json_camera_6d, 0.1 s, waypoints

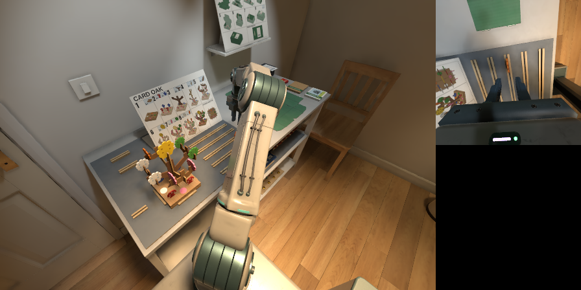R 93 -121 923, 0 72 69, 65 53 -55, 30. Base. Camera 685, 0 -71 -70
{"arm": {"position": [0.093, -0.121, 0.923], "rotation": [0.760, -0.450, 0.469, 0.650, 0.528, -0.546], "gripper": 0.030}, "base": [0.000, 0.000, 0.000]}

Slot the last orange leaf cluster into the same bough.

{"arm": {"position": [0.103, -0.093, 0.954], "rotation": [0.751, -0.461, 0.473, 0.661, 0.524, -0.537], "gripper": 0.030}, "base": [0.000, 0.000, -0.001]}
